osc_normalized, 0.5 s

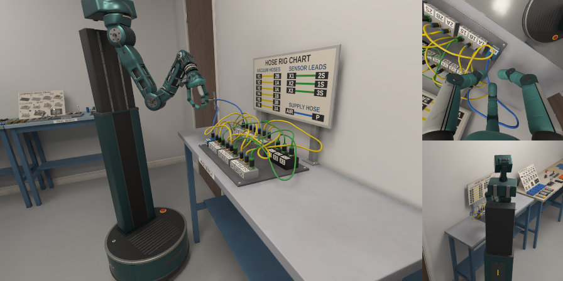R 447 146 1085, 18 11 -98, -86 51 -11, 23, tips 0 -20 153, 17 10 152, -17 10 153. Base. Camera 1156 -603 1230, -63 71 -30, 76 65 -6

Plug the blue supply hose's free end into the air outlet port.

[0.186, -0.347, 0.274, 0.088, -0.176, -0.028, 0.18, 0.000, -0.087, 0.000, 0.077, 0.038, -0.001, -0.073, 0.039, 0.000, 0.000, 0.000, 0.000]
